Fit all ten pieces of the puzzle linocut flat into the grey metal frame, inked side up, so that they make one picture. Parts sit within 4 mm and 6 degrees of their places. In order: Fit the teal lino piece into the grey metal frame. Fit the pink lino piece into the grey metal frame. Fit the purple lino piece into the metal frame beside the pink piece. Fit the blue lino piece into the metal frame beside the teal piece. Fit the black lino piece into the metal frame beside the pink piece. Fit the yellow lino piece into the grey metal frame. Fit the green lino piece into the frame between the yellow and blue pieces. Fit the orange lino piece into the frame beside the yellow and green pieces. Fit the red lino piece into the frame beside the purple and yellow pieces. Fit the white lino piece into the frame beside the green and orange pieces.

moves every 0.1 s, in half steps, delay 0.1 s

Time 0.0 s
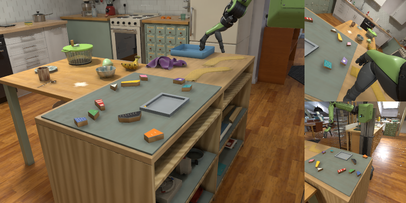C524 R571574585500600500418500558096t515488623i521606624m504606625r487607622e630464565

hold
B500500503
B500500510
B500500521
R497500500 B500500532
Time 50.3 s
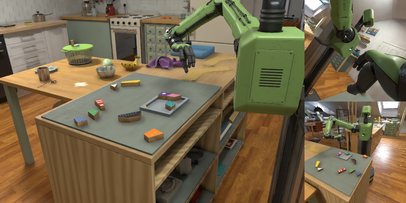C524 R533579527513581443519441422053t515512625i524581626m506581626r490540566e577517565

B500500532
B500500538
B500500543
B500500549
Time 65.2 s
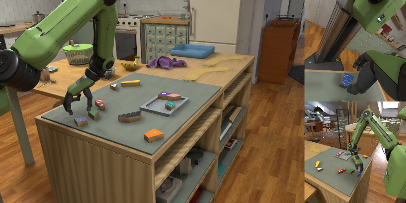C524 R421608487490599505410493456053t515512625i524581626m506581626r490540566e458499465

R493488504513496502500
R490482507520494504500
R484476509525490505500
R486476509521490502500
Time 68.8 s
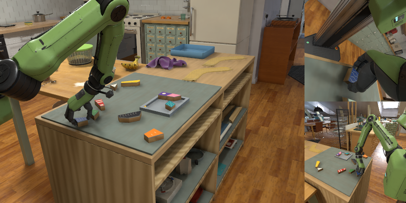C524 R421618486487593534411505454039t515517625i524571626m506572626r490540566e466509453

Rt500504499i499497499m500497498
Rt500511498i499497499m500495498r500500498
Rt501518497i499495498m500493498r500500497
Ri499493498m500493498
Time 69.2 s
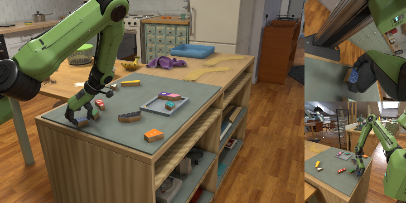C524 R421618486488593534411505454037t515518624i524570626m506571625r490540564e466509453

Rt501516497m500492498r500500497
R500490500498500501500r500500497
R500480500496500501500
R501466504494500500500r500501497
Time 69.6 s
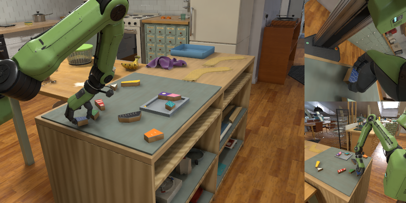C524 R421616486487594532411503454036t515519624i524570625m507571625r490540561e466507452

R508456510490502502500
R524456523491510504500
R544462537491520505500r500501497
R573478551493530505500
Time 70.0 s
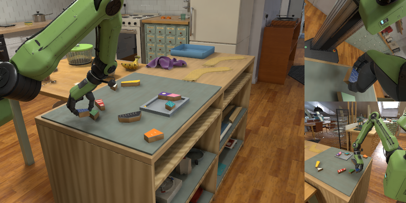C524 R426607490487595527408499461036t515519624i524570625m507571625r490542558e464504447

R595492560494538507500
R607500558496542506500
R613500549498544505500
R616498541499544503500
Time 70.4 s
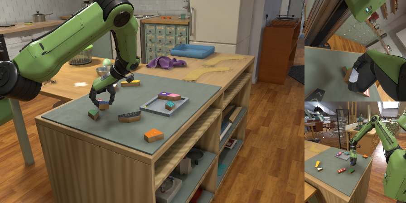C524 R449606502490596527401493491036t515519624i524570625m507571625r490542556e472513442

R618500534500544500500
R622502529501544497500
R624502522502544495500
R623502515502544493500
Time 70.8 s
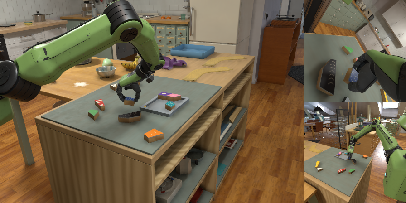C524 R476606508500596529403493523036t515519624i524570625m507571625r490542556e477521437

R621500510501544491500
R613498504501542491500
R599498501503536490500
R572498498501526491500
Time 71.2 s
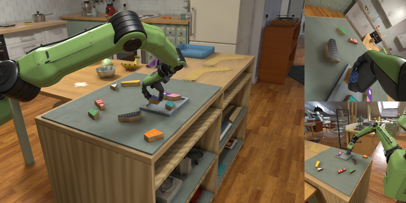C524 R501606508513595528414497551036t515519624i524570625m507571625r490542556e480527434

R545498500500518494500
R520498503
R507498502
hold
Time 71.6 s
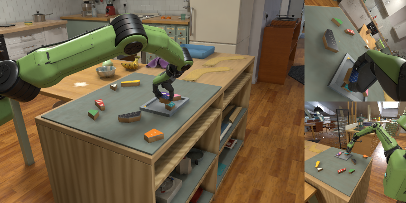C524 R508605508518595527419499558036t515519624i524570625m507571625r490542556e480527434

hold
R498508501503500497500
R497516499505500496500
R499522498504500494500
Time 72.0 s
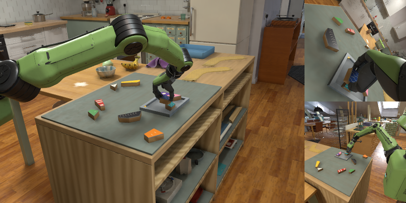C524 R507607508519594529419499558036t515519624i524570625m507571625r490542556e481528433

R499524498504500494500
R497522499502500495500
R497518499500500496500
R496516500500500496500
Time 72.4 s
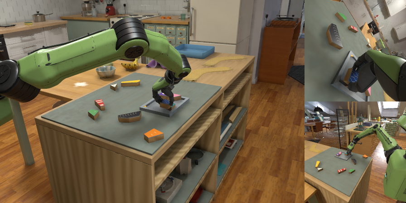C524 R507612508522593530418501558036t515519624i524570625m507571625r490542556e481530432

R498518501500500494500
R498518501500500494500
R498518501500500494500
R497516499500500496500
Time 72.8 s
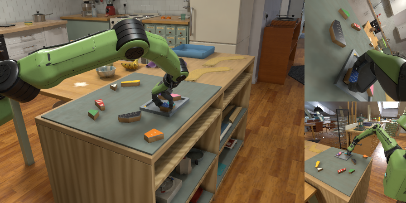C524 R507616508526592530418504558036t515519624i524570625m507571625r490542556e481531433

R497510499
R499504498499502498500
hold
hold
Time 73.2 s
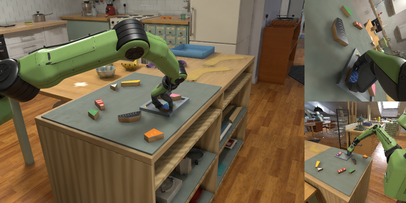C524 R507617508528591530419506558036t515519624i524570625m507571625r490542556e482530433

hold
Rt500512498i500494499m499494498r500501500
Rt500504500i500498500m500498500
Rt500499500i500501500m500501500r500499500
Rt500498500i500502500m500502500r500499500
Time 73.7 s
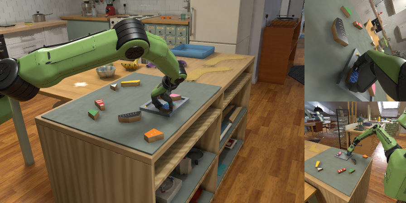C524 R507617508528591530419505558039t515517625i524571625m506572626r490542556e482530433

Rt500497500i500504500m500504500
Rt500496500i500504500m500504500
Rt500493500i500510500m500510500r500499504
Rt500496500r500499505
Rr500500507
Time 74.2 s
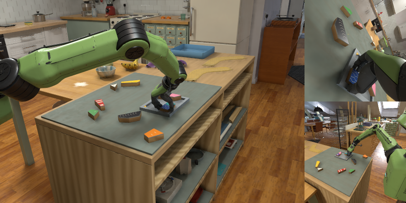C524 R507617508528591530419506558053t515511625i524579626m506580626r490541558e482531433

Rr500499506
hold
hold
Rr500500501
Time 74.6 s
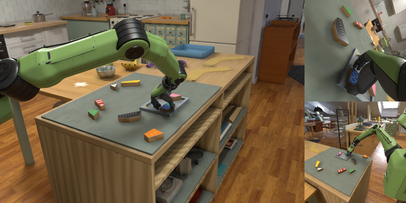C524 R507617508528591530419506558057t515511624i524582625m506583626r490540566e482531433

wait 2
R498496501
R498486501e500488500
R500470500e500470500
R500454500e500458500
R497446499e499454498
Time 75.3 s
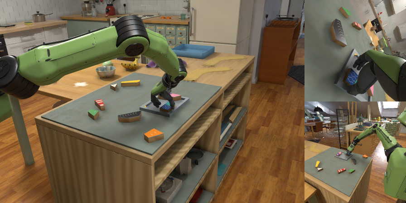C524 R507613508528591530419506558057t515511625i524582625m506583626r490540566e481525433

R499442498e499452498
R499450498e499456498
R499452498e500456500
R497456499e500456500
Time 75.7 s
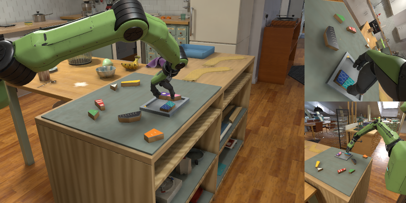C524 R507601508527592530419505558057t515511625i524582625m506583626r490540566e481514433

R497456499e500456500
R499464498e502460499
R499476498e502470499
hold
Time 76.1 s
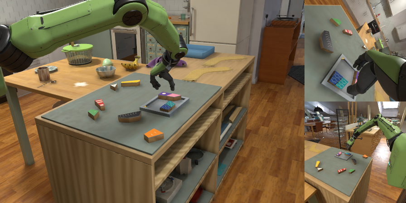C524 R507593508528591530419506558057t515511625i524582625m506583626r490540566e482506433

hold
hold
hold
hold
